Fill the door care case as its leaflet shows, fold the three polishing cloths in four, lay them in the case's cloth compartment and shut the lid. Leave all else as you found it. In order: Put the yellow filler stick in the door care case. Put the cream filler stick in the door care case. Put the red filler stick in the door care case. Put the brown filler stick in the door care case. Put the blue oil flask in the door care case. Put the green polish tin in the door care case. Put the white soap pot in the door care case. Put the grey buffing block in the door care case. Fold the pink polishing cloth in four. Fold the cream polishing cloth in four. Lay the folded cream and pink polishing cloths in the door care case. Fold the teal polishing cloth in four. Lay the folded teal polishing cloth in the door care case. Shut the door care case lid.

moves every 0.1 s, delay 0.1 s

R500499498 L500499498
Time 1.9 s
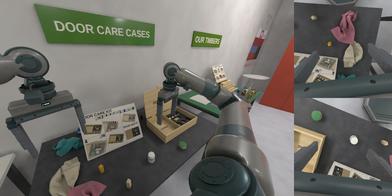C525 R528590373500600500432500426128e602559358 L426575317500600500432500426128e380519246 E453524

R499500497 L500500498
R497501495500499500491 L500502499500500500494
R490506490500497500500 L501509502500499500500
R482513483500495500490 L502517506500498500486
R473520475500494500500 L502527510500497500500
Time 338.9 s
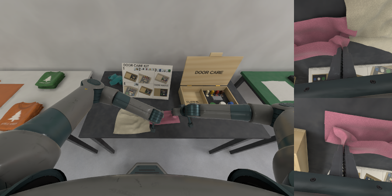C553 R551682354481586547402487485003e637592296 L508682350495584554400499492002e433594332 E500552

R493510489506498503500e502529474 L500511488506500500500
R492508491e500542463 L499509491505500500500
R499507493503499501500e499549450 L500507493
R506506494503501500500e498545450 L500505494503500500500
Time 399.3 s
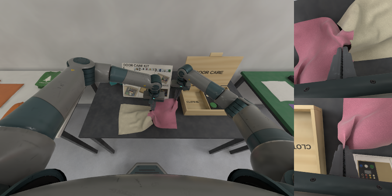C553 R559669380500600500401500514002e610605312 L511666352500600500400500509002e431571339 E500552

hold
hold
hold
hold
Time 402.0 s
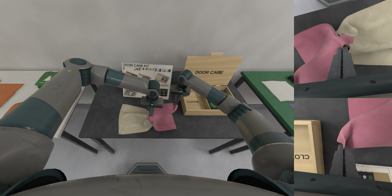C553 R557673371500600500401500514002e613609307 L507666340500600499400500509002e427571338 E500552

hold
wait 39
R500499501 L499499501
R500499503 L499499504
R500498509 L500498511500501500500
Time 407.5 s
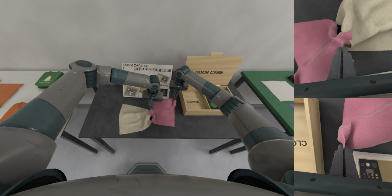C553 R558675384500600500401500514002e605606314 L509673357500600500401500514002e431574338 E500552

R495514486 L498527482
R496514486e498512491 L498526482
R496514486 L498525482
R496513487 L498523483
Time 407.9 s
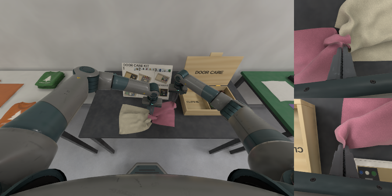C553 R556680380500600500401500514002e606609311 L508682351500600500401500514002e432580337 E500552

R496512488 L498521485
R497508491 L498515489
R498505494 L498509493
L499504496
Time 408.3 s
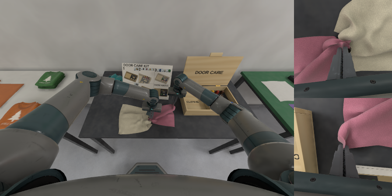C553 R555685377500600500401500514002e606612309 L508689347500600501401500514002e432585335 E500552

hold
hold
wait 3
L498500499500500500516
L498499499
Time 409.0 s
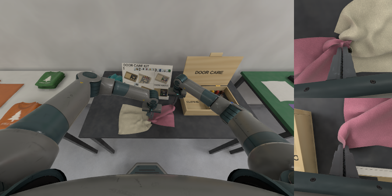C553 R555685376500600500401500514002e606613308 L508690346500600501401500514002e432586335 E500552

L499499499499500500522
L499496499
L498492499500500500496
L497484500
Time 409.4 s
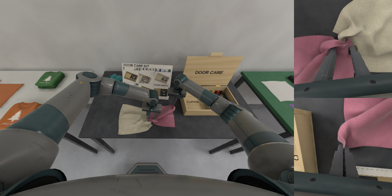C553 R555685377500600500401500514002e606613308 L508690346500600500401500514036e432586335 E500552

L495477502500500500497
L490472505
L484473508
L472481513500499500500
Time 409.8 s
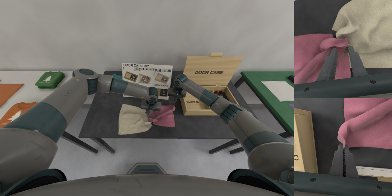C553 R555685377500600500401500514002e606613308 L506684347500600500401500514029e429582336 E500552

L461490519
L452497523500498500500
L448501526500498499497e462492494
L446502528
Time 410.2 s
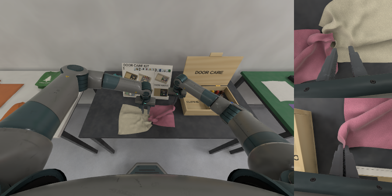C553 R555685377500600500401500514002e606613308 L495679353500600500401500513029e419577336 E500552

L446503528500499500500
L446503528500498500500
R500499499 L446504527
L446504527500498500500
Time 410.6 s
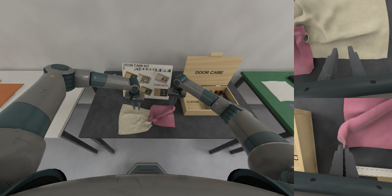C553 R555685376500600500401500514002e606613308 L477680363500600500401500511026e407575333 E500552

L449505525500499500497
L458507521
L468511516500499501500
L479516510
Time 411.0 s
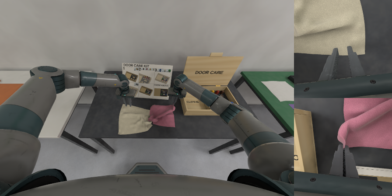C553 R555685376500600500401500514002e607613308 L460682372501600499400501509023e397575329 E500552

L486518506
L491519503501500500500
L494517502
L496513501
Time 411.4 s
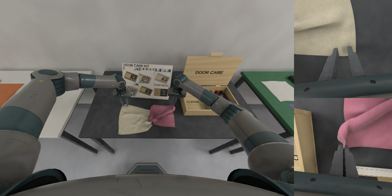C553 R555685376500600500401500514002e606613308 L454688375500600499400500509023e397578328 E500552

L498508501
hold
hold
hold
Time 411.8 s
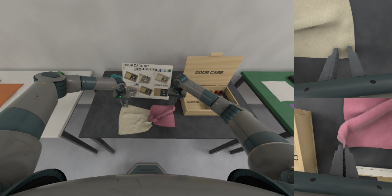C553 R555685376501600500401500514002e607613308 L453692375500600500400500509023e397581328 E500552

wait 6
L500500499
L500501499
L500502498
L499502498
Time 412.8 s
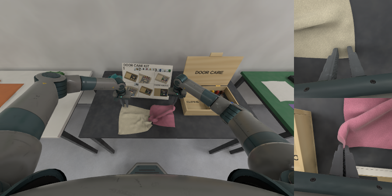C553 R555685376501600500401500514002e606613308 L453693375500600500400500509023e397581328 E500552

L496502498
L493502498
L490502498
L489502498
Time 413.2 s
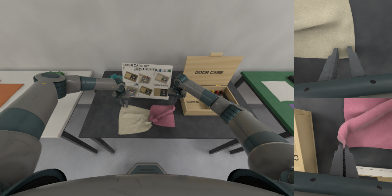C553 R555685377500600500401500514002e606613308 L452693376500600500400500509023e397581327 E500552

L488501498
L488502498
L488502498
L489501497
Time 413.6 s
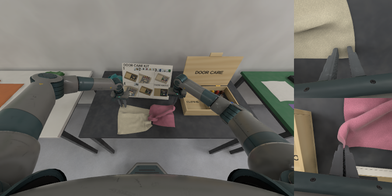C553 R555685377500600500401500514002e606613308 L449693376500600500400500509023e395581326 E500552

L489501497
L489501498
L489502498
L489501498
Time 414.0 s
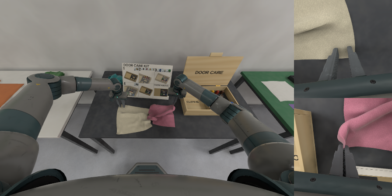C553 R555685377500600500401500514002e606613308 L446693375500600500400500509023e392580325 E500552

L489501497
L489501497
L489501498
L489502498
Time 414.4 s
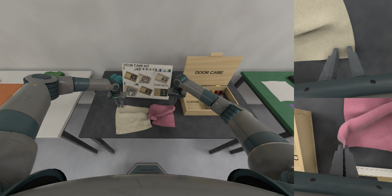C553 R555685377500600500401500514002e606613308 L443693375500600500400500509023e390580324 E500552

L489501498
L489501498
L489502498
L490502498
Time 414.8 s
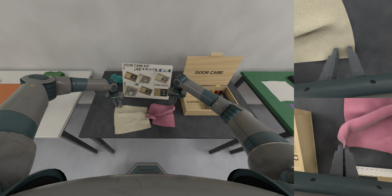C553 R555685377500600500401500514002e606613308 L439693375500600500400500509023e388580323 E500552

L489501497
L489501497
L489502497
L490502498
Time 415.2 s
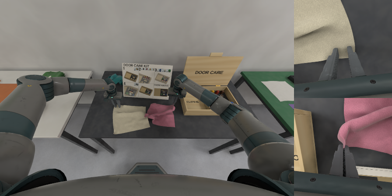C553 R555685377500600500401500514002e606613308 L436693375500600500400500509023e386580322 E500552

L490502498
L489501498
L489501498
L490502498
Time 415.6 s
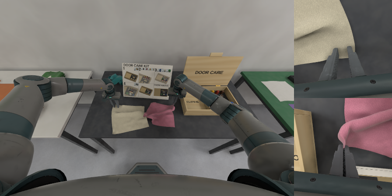C553 R555685377500600500401500514002e606613308 L433693375500600500400500509023e384579321 E500552

hold
hold
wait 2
L501497498
L503493496
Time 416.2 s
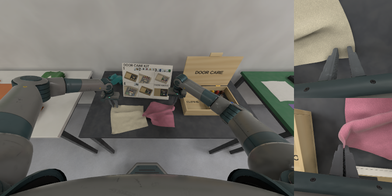C553 R555685377500600500401500514002e606613308 L431693375500600500400500509023e383579320 E500552

L510484492
L519476488500499501500
L532476481
L542482476500498501500
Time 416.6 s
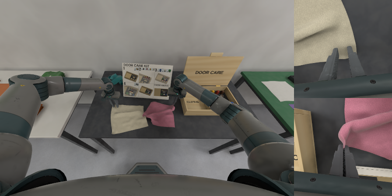C553 R556685376501600500401501514002e607613308 L434689372500600500400500509023e383577320 E500552

L550490471500498500500
L553495470500497500500
L554498469499497500500
L555499468499497500500
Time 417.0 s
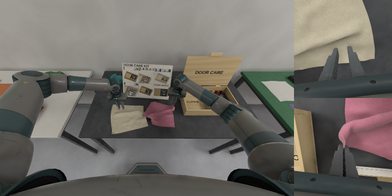C553 R555685377501600500401501514002e606613308 L449684364499600500400499506023e387576324 E500552

L556500467
L555500467500497500500e535509514
L555500468
L553501470500497499500
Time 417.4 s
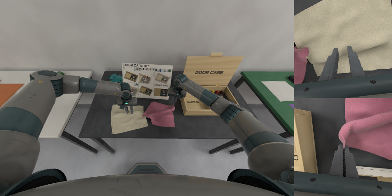C553 R555685376501600500401501514002e606613308 L468684353499600500400499503023e397579328 E500552

L546505473
L538511477
L527517482500499500500
L519520487
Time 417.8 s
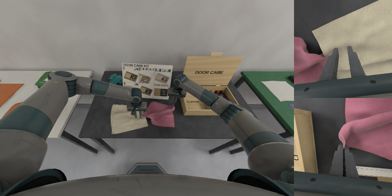C553 R555685377500600500401500514002e606613308 L484686344499600500400499500023e409583331 E500552

L511516492
L505511494
L502505497
hold
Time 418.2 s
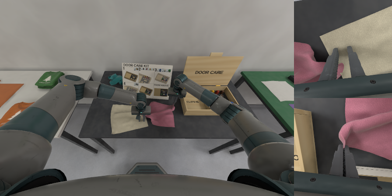C553 R555685377500600500401500514002e606613308 L490692341499600499400499500023e414588331 E500552

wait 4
L499500499
hold
hold
hold
L499501499
hold
hold
L499501497
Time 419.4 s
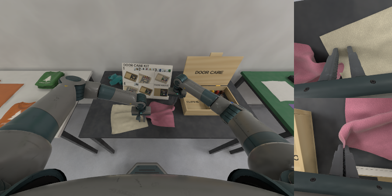C553 R555685377500600500401500514002e606613308 L490692341500600500400500500024e414588331 E500552

L499501495
L499501492
L499501490
L498501489
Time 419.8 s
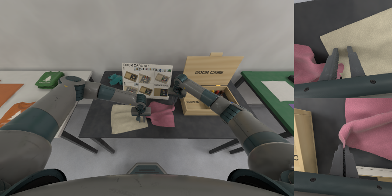C553 R555685377500600500401500514002e606613308 L490692340500600500400500500023e414589331 E500552

L498501488
L498501488
L499501489
L499501489
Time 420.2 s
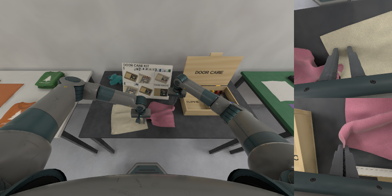C553 R555685377500600500401500514002e606613308 L490692337500600500400500500023e413589331 E500552

L499501489
L498501489
L498501489
L498501489
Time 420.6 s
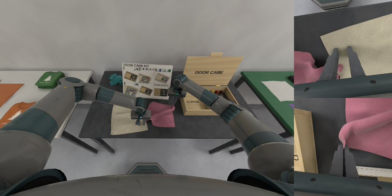C553 R555685377500600500401500514002e606613308 L490692333500600500400500500023e413590330 E500552

L498501489
L498501490
L498501489
L498501489
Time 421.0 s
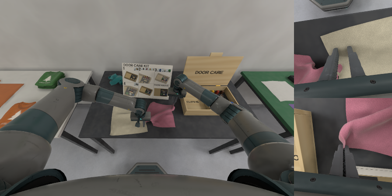C553 R555685377500600500401500514002e606613308 L489692331500600500400500500023e412590330 E500552

L499501489
L499501489
L499501489
L498501489
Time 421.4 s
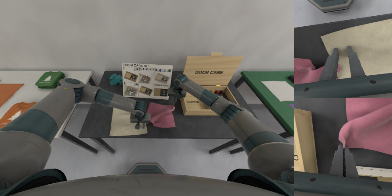C553 R555685377500600500401500514002e606613308 L489692327500600500400500500023e412591329 E500552

L498501489
L498502489
L498501489
L498501490
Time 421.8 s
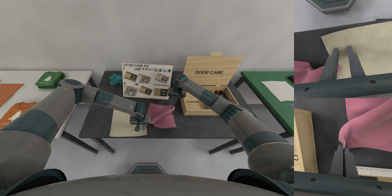C553 R555685377500600500401500514002e606613308 L489692324500600500400500500024e411592329 E500552

hold
hold
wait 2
L499497500500500500500
L499494501
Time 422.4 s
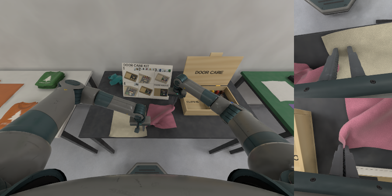C553 R555685377500600500401500514002e606613308 L489692323500600500400500500024e411592329 E500552

L500483506
L502474512500501500503
L506471523500502500500
L511475534500503500500
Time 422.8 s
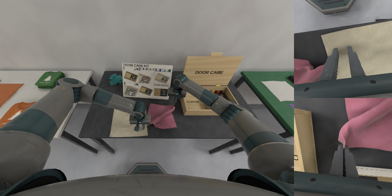C553 R555685377500600500401500514002e606613308 L489688324500600500400500500027e411589330 E500552

L515484543500504500500
L519491550500504500504
L521496553500504500500
L521497555500504500500
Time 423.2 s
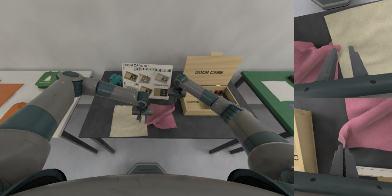C553 R555685377501600500401500514002e606613308 L494682338500600500400500504030e415583333 E500552

L521497555500505500500
L521497555501505500505
L521498554501505500500
L520500552501504500500
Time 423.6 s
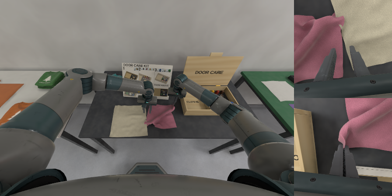C553 R555685376500600500401500514002e606613308 L501681357499600499400499510035e426582336 E500552

L518506545501504499500
L516512537501504499500
L513517528501504499500
L511519521502503500500
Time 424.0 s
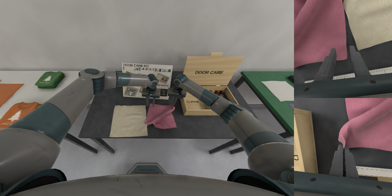C553 R555685376500600500401500514002e606613308 L508683373500600498401500514035e438583336 E500552

L507515513502502500500
L504510507
hold
L500501501
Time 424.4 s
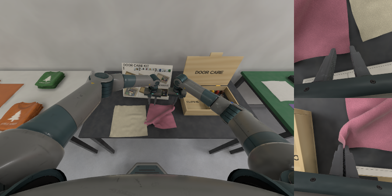C553 R555685376500600500401500514002e606613308 L511689379500600499402500517035e447587334 E500552

hold
hold
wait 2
L500500499
L502501499
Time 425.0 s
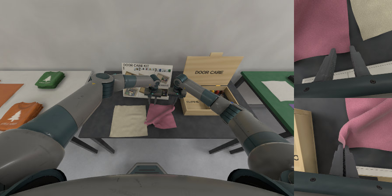C553 R555685376500600500401500514002e606613308 L511689380500600500402500517035e447588334 E500552

L504503499
L505503500
L504503500
L503502500
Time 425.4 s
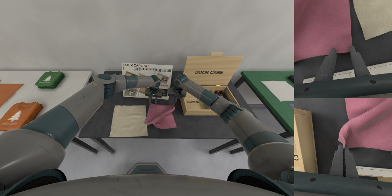C553 R555685376500600500401500514002e606613308 L513690380500600500402500517035e449588334 E500552

L502501499
hold
hold
L499499499
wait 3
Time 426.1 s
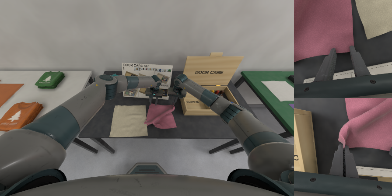C553 R555685376500600500401500514002e606613308 L514691380500600500402500517035e451589333 E500552

hold
hold
L498498499
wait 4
L499500498
L499501498
L499503498
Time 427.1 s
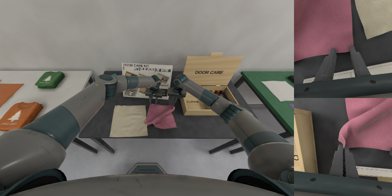C553 R555685376500600500401500514002e606613308 L513691380500600500402500517035e451589333 E500552

L499503499
L499503499
L499503499500501499496
L500503498
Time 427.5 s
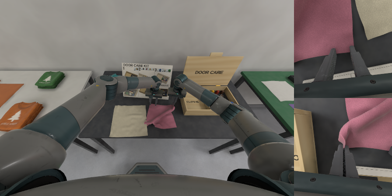C553 R555685376500600500401500514002e606613308 L513692380500600500402500517035e451590333 E500552

L500503498500500500500
hold
L499502498500500500496
L499502498
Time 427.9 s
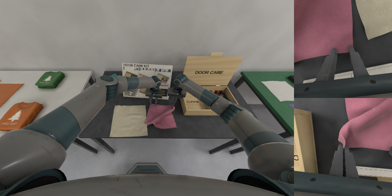C553 R555685377500600500401500514002e606613308 L514693381500600500402500518032e452590333 E500552

L499502498500500500497
L500502498
L500502498500500500496
L500502498
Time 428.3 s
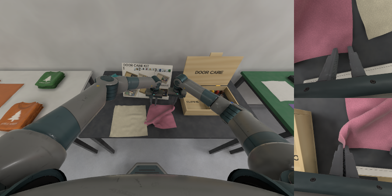C553 R555685377500600500401500514002e606613308 L514693381500600500402500518025e452590333 E500552

L500502498500500500496
hold
L500502498500500500497
L500502498
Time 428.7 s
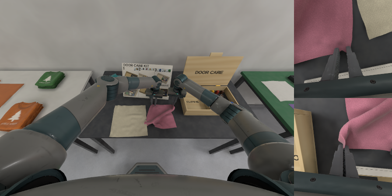C553 R555685377500600500401500514002e606613308 L514693381500600500402500518018e453590333 E500552

L500502498501500500496
hold
L500502498500500500494
L501502498500500500494
